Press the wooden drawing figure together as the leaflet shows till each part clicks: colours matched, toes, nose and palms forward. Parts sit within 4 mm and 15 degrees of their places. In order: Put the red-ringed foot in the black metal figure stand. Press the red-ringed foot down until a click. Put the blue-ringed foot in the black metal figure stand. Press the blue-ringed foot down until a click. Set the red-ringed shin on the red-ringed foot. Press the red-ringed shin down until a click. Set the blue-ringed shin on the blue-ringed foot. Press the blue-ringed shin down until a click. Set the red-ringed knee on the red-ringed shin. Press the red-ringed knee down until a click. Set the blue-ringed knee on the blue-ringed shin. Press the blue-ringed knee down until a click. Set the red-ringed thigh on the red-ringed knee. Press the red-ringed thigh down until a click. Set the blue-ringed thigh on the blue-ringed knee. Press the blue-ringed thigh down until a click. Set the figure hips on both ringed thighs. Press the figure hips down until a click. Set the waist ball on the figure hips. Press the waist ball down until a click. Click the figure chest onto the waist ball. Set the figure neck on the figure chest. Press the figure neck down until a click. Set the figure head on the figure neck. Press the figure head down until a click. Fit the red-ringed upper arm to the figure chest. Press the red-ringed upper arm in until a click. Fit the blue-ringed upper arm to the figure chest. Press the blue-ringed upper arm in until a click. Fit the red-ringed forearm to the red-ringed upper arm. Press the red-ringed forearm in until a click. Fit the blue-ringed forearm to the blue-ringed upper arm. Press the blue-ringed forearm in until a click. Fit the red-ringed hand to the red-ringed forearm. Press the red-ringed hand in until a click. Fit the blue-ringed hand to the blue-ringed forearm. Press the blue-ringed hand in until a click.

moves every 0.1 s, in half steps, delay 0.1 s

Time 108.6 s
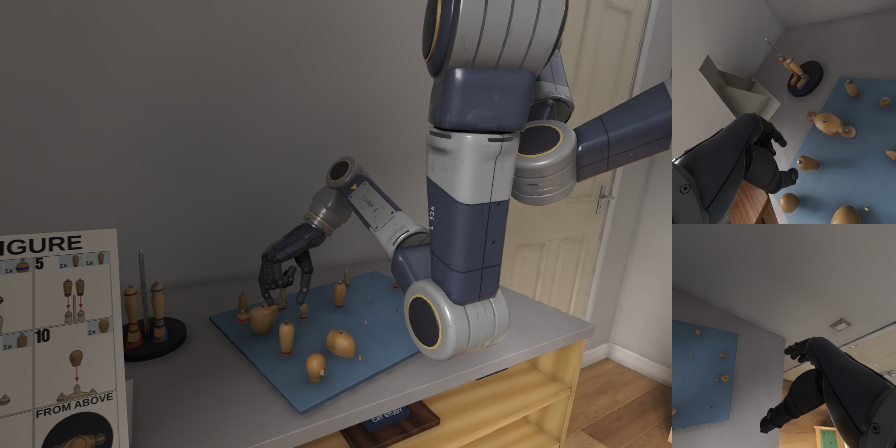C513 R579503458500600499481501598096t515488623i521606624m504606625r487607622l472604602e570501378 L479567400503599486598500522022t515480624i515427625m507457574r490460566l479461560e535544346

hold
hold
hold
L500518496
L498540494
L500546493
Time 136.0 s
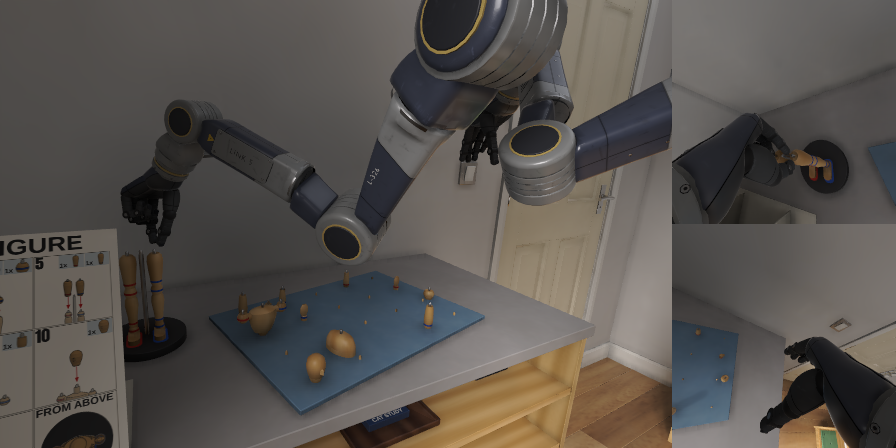C513 R579503458500600499481501598096t515488623i521606624m504606625r487607622l472604602e570501378 L418543412494599490584500445002t514466624i516441625m506456570r491460562l479460556e507527381

L568504495501530497500t500512500i499487500m500500502r500500502l500500502
L572508494501536497500t501518500i500482500m500500502r500500502l500500502
L571512493500536496500i500485500
L567514493498538494500r500500502
L563516495498538494500m500500501
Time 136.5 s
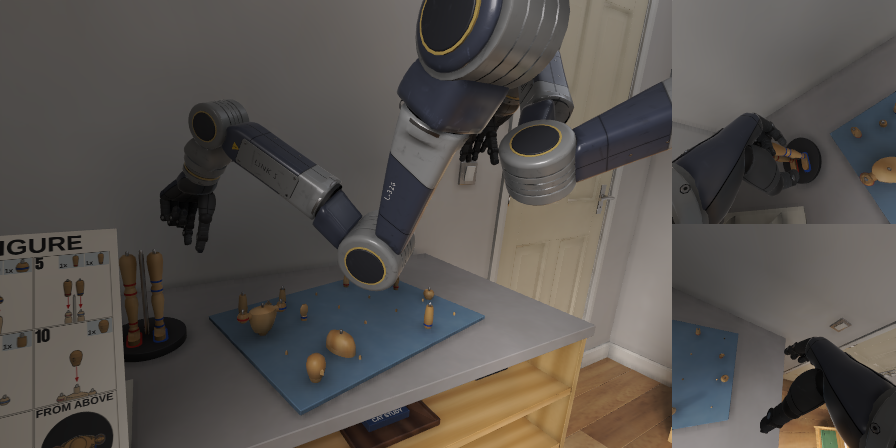C513 R579503458500600499481501598096t515488623i521606624m504606625r487607622l472604602e570501378 L437545411493599491563498423028t515483624i515423625m506456574r491460565l478461559e515534375

L562516496500538496500
L562516496500538496500
L561516495498538494500
L559518496498538494500
L557518497498538497500
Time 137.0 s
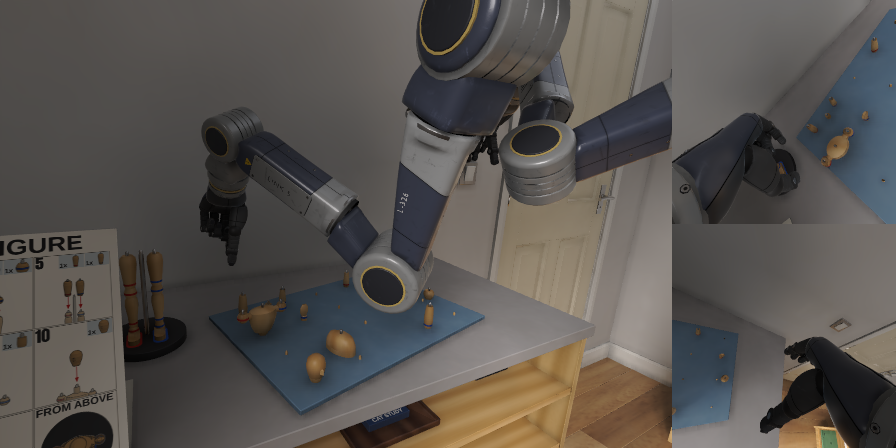C513 R579503458500600499481501598096t515488623i521606624m504606625r487607622l472604602e570501378 L455550410495600492527494404031t515485624i515421625m506456574r491460566l478461559e521539366

L556518495498536497500
L556518495498536497500
L556518495498538497500
L556518495498538497500
L559520496496536498500
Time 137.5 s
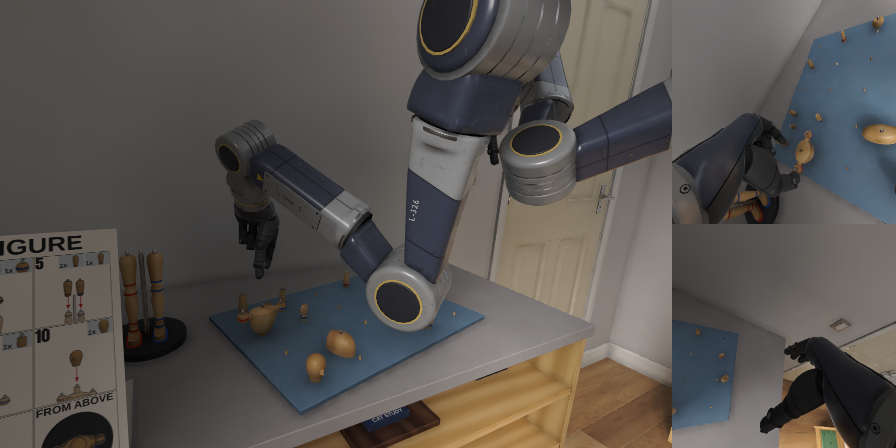C513 R579503458500600499481501598096t515488623i521606624m504606625r487607622l472604602e570501378 L469555409494600492494492400031t515485624i515421625m506456574r491460566l478461559e525541360

L559520496496536498500
L561522495496538498500
L561524495496538498500
L562526494496536498500
L566528492496536498500
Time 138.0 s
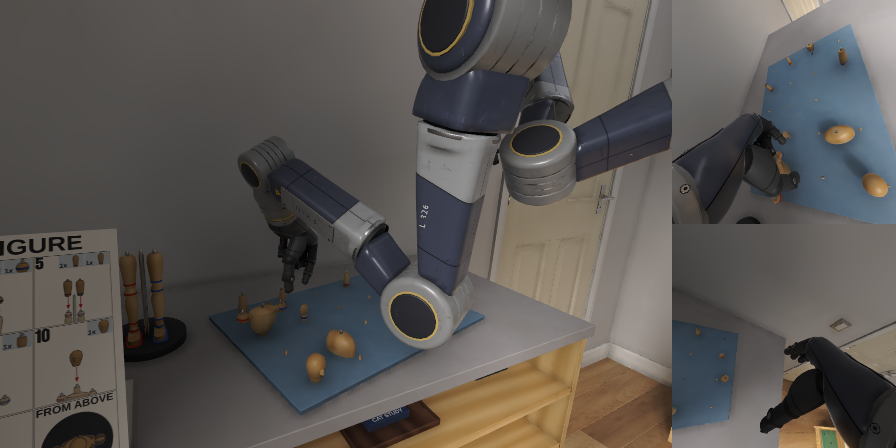C513 R579503458500600499481501598096t515488623i521606624m504606625r487607622l472604602e570501378 L485562408493599491459488409031t515485624i515421625m506456574r491460566l478461559e529543353

L567530490496534498500
L565530490497532499500
L557528490497526499500
L548526491499520498500
L535524492500512500500
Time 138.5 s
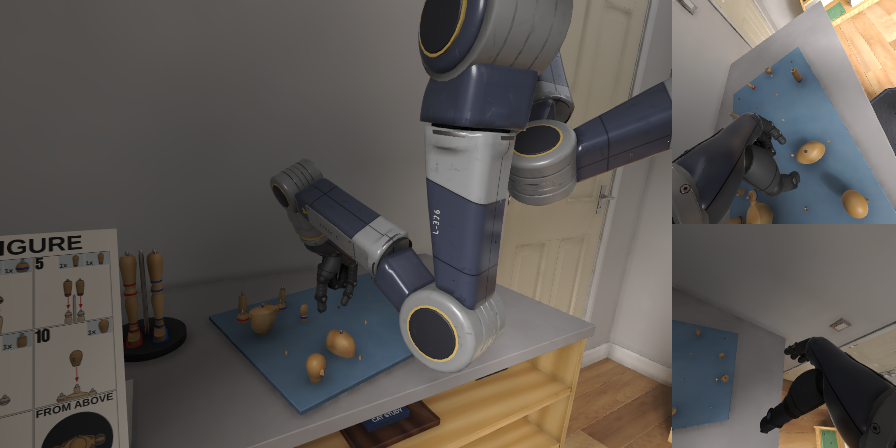C513 R579503458500600499481501598096t515488623i521606624m504606625r487607622l472604602e570501378 L502570406491599490434486426031t515485624i515421625m506456574r491460566l478461559e533544344

L522522493500504500500
L512514497
hold
hold
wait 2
L498522497500494500500
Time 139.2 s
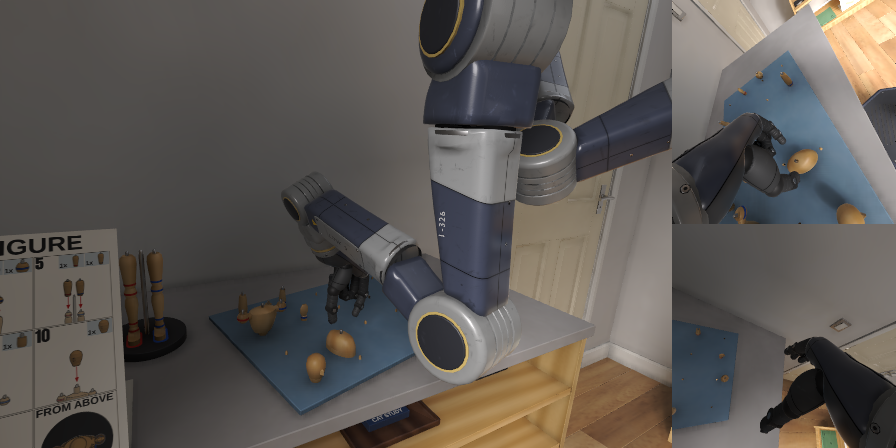C513 R579503458500600499481501598096t515488623i521606624m504606625r487607622l472604602e570501378 L506574405491599490432486428031t515485624i515421625m506456574r491460566l478461559e535544339

L495546496500490500500
L497552495500492500500
L498548494
L500534496
L502520499
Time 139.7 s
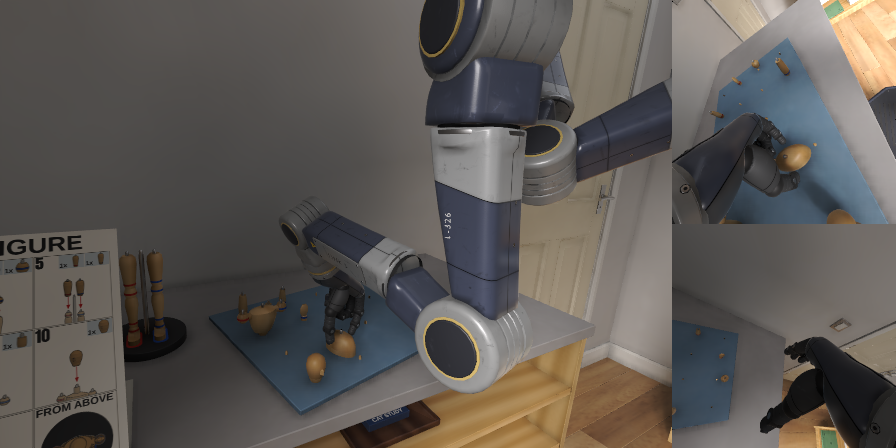C513 R579503458500600499481501598096t515488623i521606624m504606625r487607622l472604602e570501378 L504585404492599489436486425031t515485624i515421625m506456574r491460566l478461559e536544335

hold
hold
hold
Lt500495500i500505500
hold
